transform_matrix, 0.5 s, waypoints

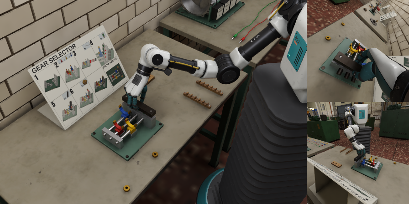R 591 -150 960, -1 -1 -100, 71 71 -1, 25, tips 15 26 124, 23 66 126, 7 66 126, -10 42 56, -22 42 51. Base. Camera 650 798 1954, -9 -69 -72, -99 12 1
matrix: -0.708 0.707 -0.007 0.591 0.707 0.708 -0.007 -0.150 0.000 -0.010 -1.000 0.960; gripper: 0.025; thumb: 0.015 0.026 0.124; index: 0.023 0.066 0.126; middle: 0.007 0.066 0.126; ring: -0.010 0.042 0.056; little: -0.022 0.042 0.051
base: 0.000 0.000 0.000

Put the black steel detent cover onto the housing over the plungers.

matrix: -0.708 0.707 -0.005 0.592 0.707 0.708 -0.008 -0.150 -0.002 -0.009 -1.000 0.945; gripper: 0.010; thumb: 0.017 0.047 0.118; index: 0.022 0.055 0.122; middle: 0.006 0.055 0.121; ring: -0.011 0.043 0.055
